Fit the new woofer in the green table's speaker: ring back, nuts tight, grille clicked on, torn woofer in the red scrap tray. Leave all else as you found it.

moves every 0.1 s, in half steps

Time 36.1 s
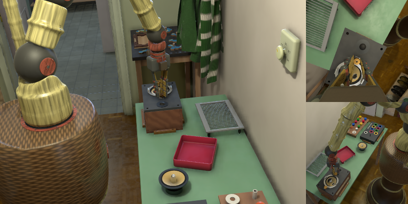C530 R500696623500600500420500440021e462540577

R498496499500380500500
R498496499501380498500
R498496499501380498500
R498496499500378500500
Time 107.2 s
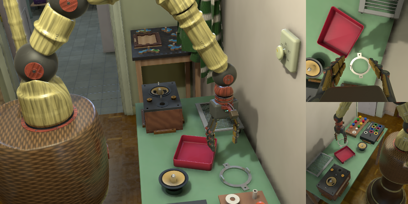C530 R555705539501600500596499529078e494549528

R447454594502506501460
R447456594502506501463
R447458594502506501500
R447460594502506501500
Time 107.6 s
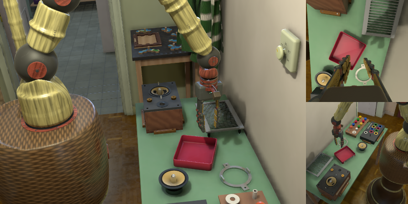C530 R544696558501600500597499525042e485541538

R447464597502506501500
R446470599501506503500
R446476599502506501500
R446482599502506501500
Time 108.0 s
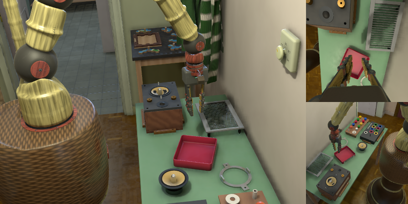C530 R533691577501600499598500521032e477537548

R443486599502506501500
R445490600502506501500
R445496600502506501500
R443502599502506501500
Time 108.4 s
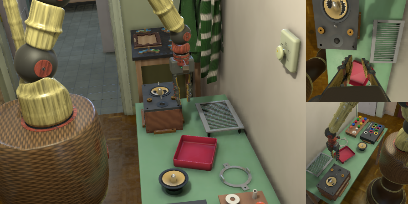C530 R522689598501600499599500517032e470536559

R443504599502506501500
R445504600502506501500
R445504600502506501500
R446504599502506501500
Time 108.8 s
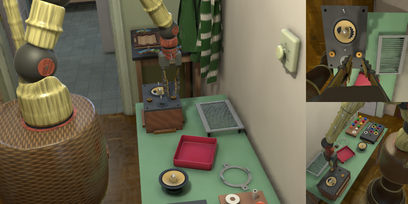C530 R511691618500600499599500513032e464539571

R445504596503506499500
R452504586503504499500
R459504569502504501500
R473500547
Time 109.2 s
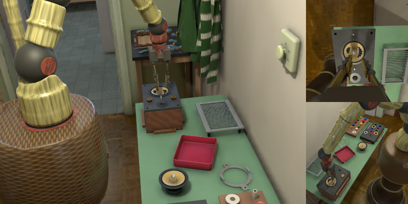C530 R501692635500600499600500509032e459543580

R483498529
R491496513503502499500
hold
hold
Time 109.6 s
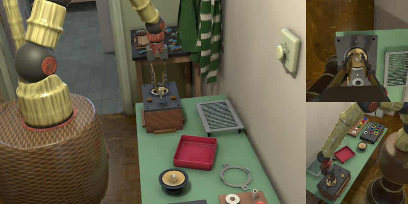C530 R498692640500600500600500508032e458544582

hold
hold
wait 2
R499496494
hold
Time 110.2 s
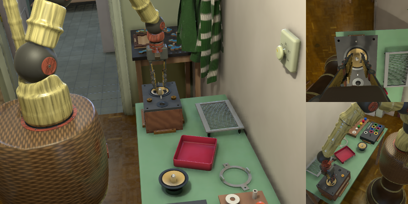C530 R499692640500600500600500508032e458544582

hold
hold
R499504497
R499512497
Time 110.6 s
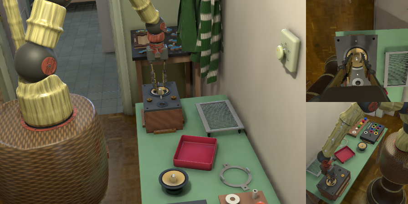C530 R499693639500600500600500508032e458544582

R498522496
R497524498
R497522498
R499516497
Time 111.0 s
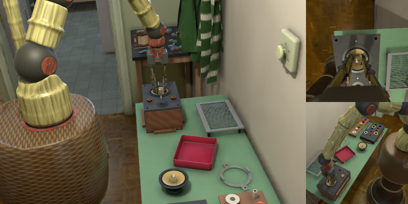C530 R499698639500600500600500508032e459548584

R499508497
hold
hold
R497496498500500500468
hold
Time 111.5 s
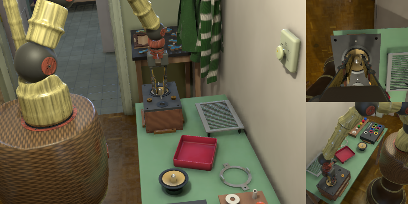C530 R499699639500600500600500508032e459549584

hold
R499496497
hold
hold
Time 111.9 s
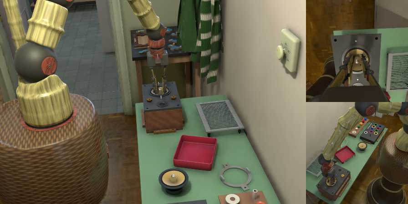C530 R499700639500600500600500508022e459549584

hold
hold
hold
hold
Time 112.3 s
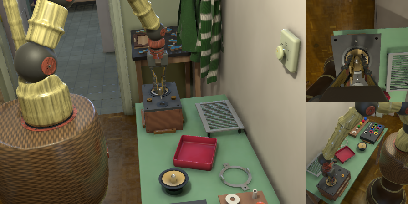C530 R499700639500600500600500508018e459549584

hold
hold
hold
hold
R499486497
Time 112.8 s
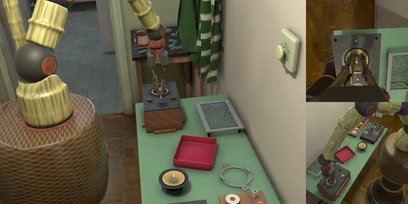C530 R499700639500600500600500508017e459549584

R499476497
R498462499
R497454498
R497438498
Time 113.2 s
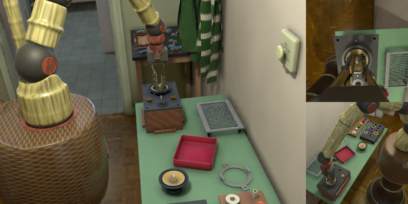C530 R498693639500600500600500508017e458545583

R499426497
R503422492
R505428482
R516448455
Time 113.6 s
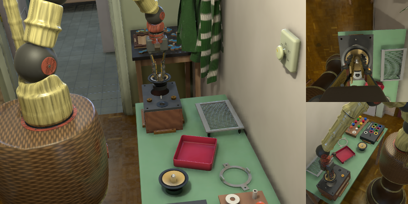C530 R499680637500600500600500508017e455537577

R525470427
R534488402
R539492391
R542492386
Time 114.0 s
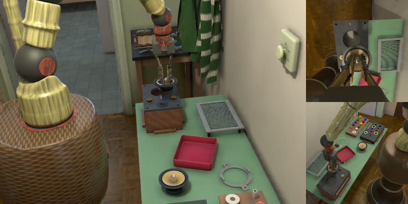C530 R507678618500600501600500508017e458531567

R541494385
R538494386
R540494387
R541494385
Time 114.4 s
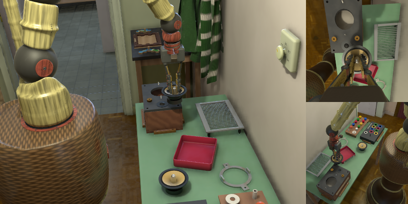C530 R516678596500600501600500508017e462527556

R541498385
R542504386
R540514390
R538528393
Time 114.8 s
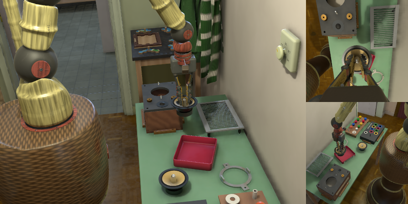C530 R524680574500600501600500508017e467527545

R535544398
R531564407
R528576422
R518582447
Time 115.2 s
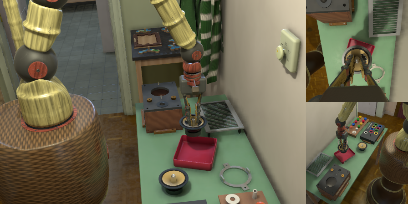C530 R531694557500600500600500508017e477534538

R508578470
R503558488
R499538494
R498514499
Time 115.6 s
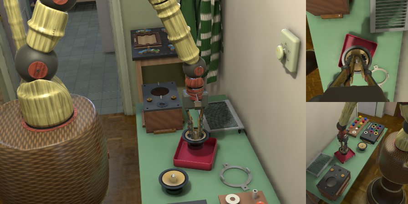C530 R532706555500600500600500508017e484544538

R497502498
hold
hold
hold
R498504499
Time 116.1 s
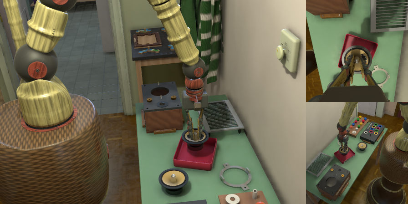C530 R532706555500600500600500508017e485544538

R498512499
R497528498
R499534497
R499534497
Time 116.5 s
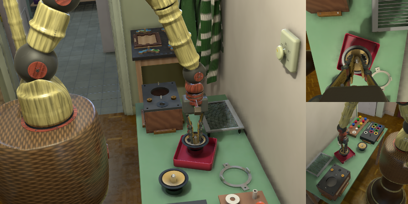C530 R532712555500600500600500508017e488549539

R499524497
R498516499
R497510498
hold
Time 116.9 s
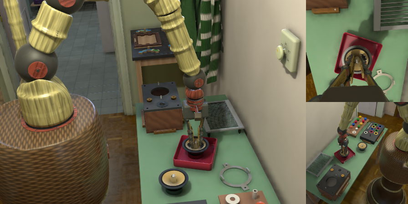C530 R532717555500600500600500508018e490553540

R497500498
hold
hold
R499494497
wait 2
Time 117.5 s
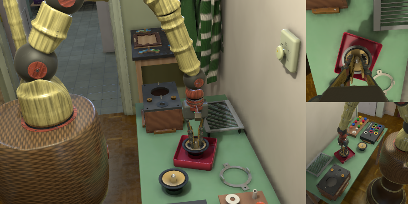C530 R532717555500600500600500508017e490553540

hold
R498498499500500500514
hold
hold
hold
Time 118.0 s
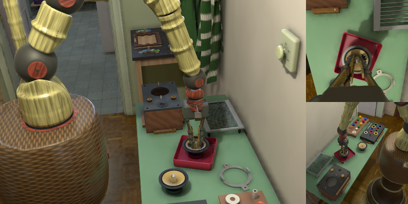C530 R532717555500600500600500508018e490553540

hold
hold
R497496498
R497490498
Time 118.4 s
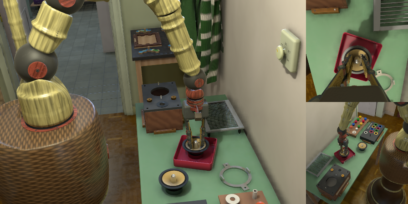C530 R532717555500600500600500508032e490553540

R495480497
R496458495
R494436491
R486432474
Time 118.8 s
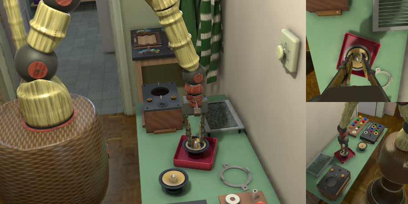C530 R532710554500600500600500508032e486547539

R472444448
R457466421
R449484403
R440496395
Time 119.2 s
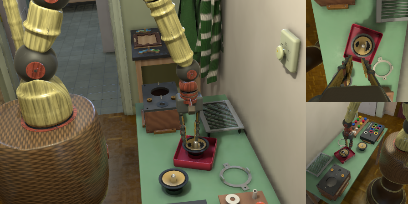C530 R525703541500600500600500508032e481538530

R441500393
R441500393
R440502395
R447514407
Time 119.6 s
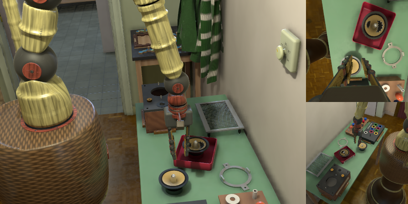C530 R514703520500600501600500508032e478535516

R456528422
R473534451
R485532476
R496522495
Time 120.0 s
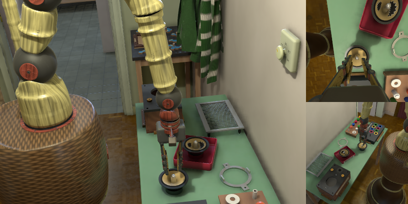C530 R508709508500600501600500508032e480539509

hold
hold
hold
hold
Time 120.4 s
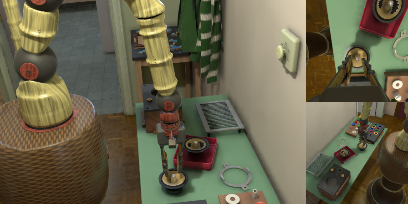C530 R508711508500600500600500508032e481540509

R498498499
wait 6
R497498501
hold
hold
hold
R500504500
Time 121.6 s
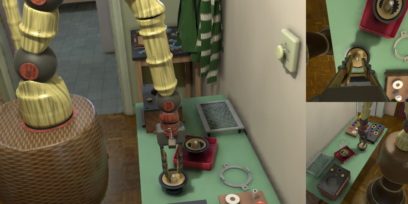C530 R508711508500600500600500508032e481540509

R500514500
R499524502
R499528502
R497524501
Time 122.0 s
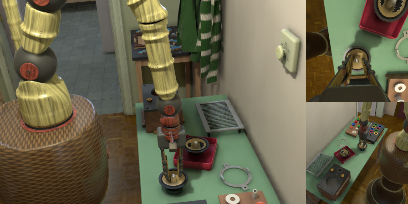C530 R508715509500600500600500508032e484544509

R498518499
R498508499
R498502499
hold
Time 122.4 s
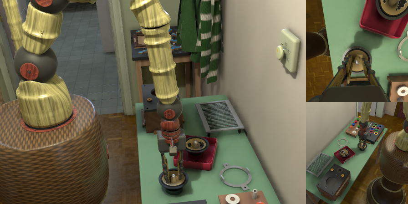C530 R508718508500600500600500508032e485547509

R498498499500500500469
hold
hold
hold
hold
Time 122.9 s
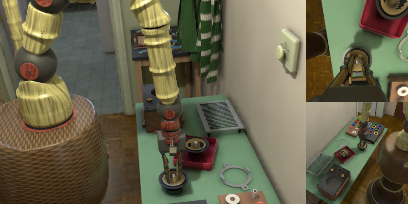C530 R508718508500600500600500508019e485547509

hold
hold
hold
hold
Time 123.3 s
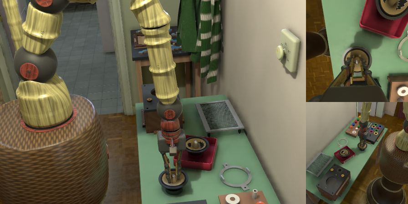C530 R508718508500600500600500508017e485547509

hold
hold
hold
R497486501
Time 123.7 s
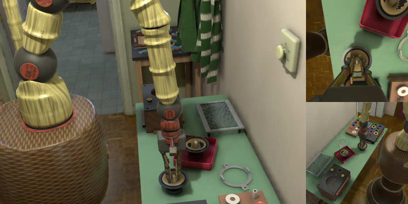C530 R508718508500600500600500508017e485547509

R497474501
R500452500
R500434500
R501408503
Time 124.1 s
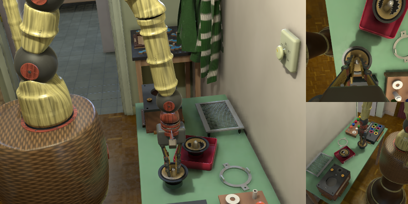C530 R508709509500600500600500508017e481541509

R498396511
R498396532
R495410562
R496432589
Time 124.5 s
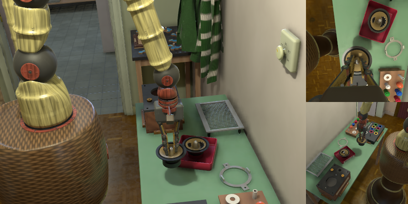C530 R507690517500600499600500508017e468526514

R494454606
R494468614
R493472615
R494472614
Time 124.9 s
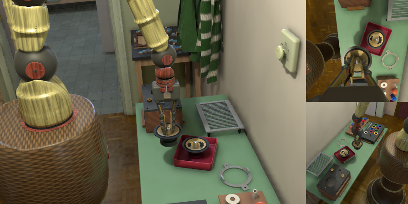C530 R506685539500600499600500508017e462521526

R492472613
R492474613
R494474614
R494478614
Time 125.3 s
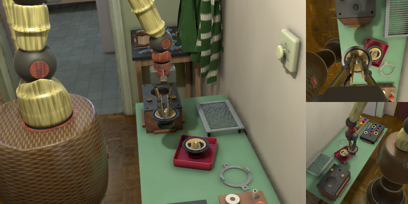C530 R504680562500600499600500508017e458520537

R495478615
R493484615
R493486615
R493490615
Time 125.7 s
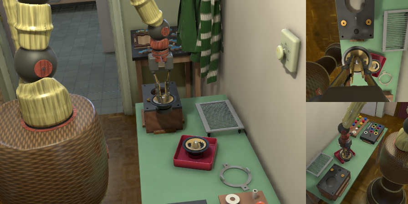C530 R502678585500600499600500508017e456521548

R493492615
R493494615
R494494616
R493496615
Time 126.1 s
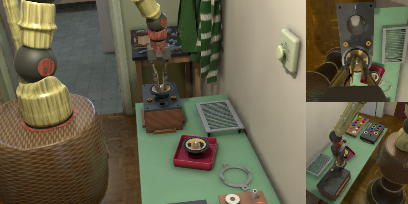C530 R501678608500600499600500508017e455526560

R493494618
R491494617
R492496613
R493502597
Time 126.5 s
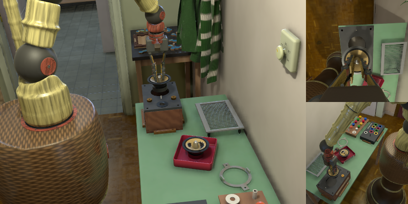C530 R499678631500600499600500508017e454532572

R495514576
R496532545
R497546519
R499544502
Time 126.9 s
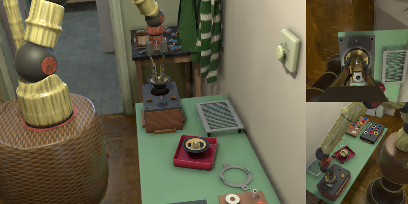C530 R498686640500600500600500508017e456539579

R499530497
R499510497
R497500498
hold
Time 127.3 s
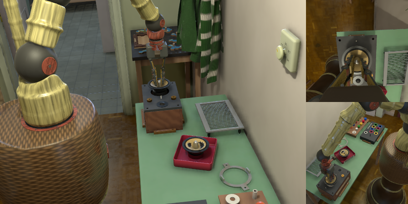C530 R498690639500600500600500508017e457542581

hold
hold
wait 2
R501492496
hold
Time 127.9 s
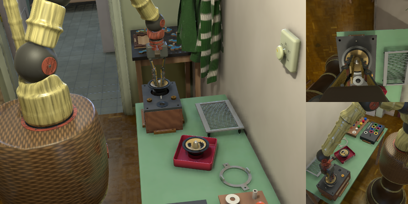C530 R499690639500600500600500508017e457542581

hold
hold
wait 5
R497502498
R497510498
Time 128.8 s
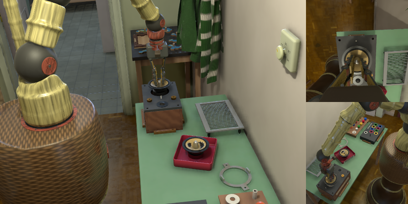C530 R499690639500600500600500508017e457542581

R497520498
R500524500
R499524497
R498522496
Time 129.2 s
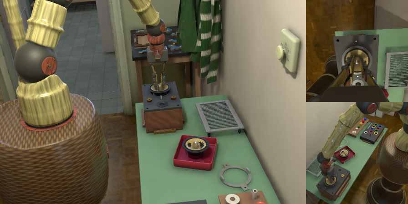C530 R498696640500600500600500508017e459546583

R499512497
R497508498
R498506499
R497506498
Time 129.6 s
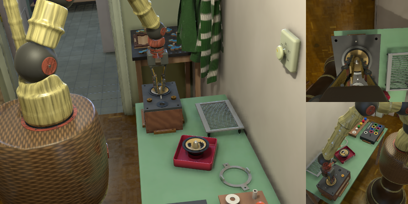C530 R498699640500600500600500508017e459549584

R498502496
hold
hold
R499500497501500498515
hold
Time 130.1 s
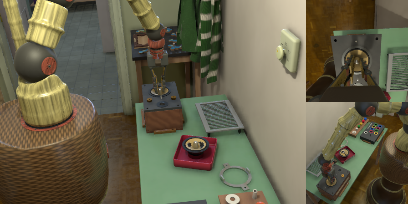C530 R498700640500600500600500508017e459549584

hold
hold
hold
hold
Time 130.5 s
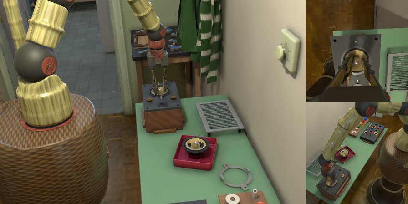C530 R499700640500600500600500508032e460549585

hold
hold
R496490495
R496478495
